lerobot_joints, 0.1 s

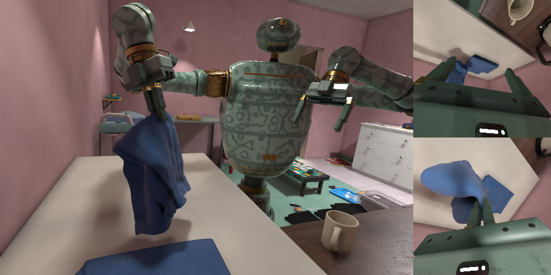R joints 82 72 -54 94 142 -121 95, 466 -406 1156, 17 30 -94, 47 81 34, 7. L joints 89 31 -66 129 113 -104 70, 383 21 1152, 27 -42 -86, 85 53 1, 110. Torso joints 369. Base. Camera 956 -344 1227, -97 10 -22, 8 99 7
{"right_j1.pos": 81.9, "right_j2.pos": 72.5, "right_j3.pos": -53.6, "right_j4.pos": 94.4, "right_j5.pos": 141.9, "right_j6.pos": -120.9, "right_j7.pos": 95.1, "right_grip.pos": 7, "left_j1.pos": 89.5, "left_j2.pos": 31.1, "left_j3.pos": -65.8, "left_j4.pos": 128.8, "left_j5.pos": 112.6, "left_j6.pos": -104.0, "left_j7.pos": 70.3, "left_grip.pos": 100, "t1.pos": 369.1, "forward.pos": 0.0, "left.pos": 0.0, "turn_left.pos": 0.0}

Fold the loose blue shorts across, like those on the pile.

{"right_j1.pos": 83.0, "right_j2.pos": 70.7, "right_j3.pos": -53.7, "right_j4.pos": 92.1, "right_j5.pos": 139.4, "right_j6.pos": -119.0, "right_j7.pos": 99.1, "right_grip.pos": 5, "left_j1.pos": 89.5, "left_j2.pos": 31.2, "left_j3.pos": -65.8, "left_j4.pos": 128.9, "left_j5.pos": 112.6, "left_j6.pos": -104.0, "left_j7.pos": 70.3, "left_grip.pos": 100, "t1.pos": 369.1, "forward.pos": 0.0, "left.pos": 0.0, "turn_left.pos": 0.0}
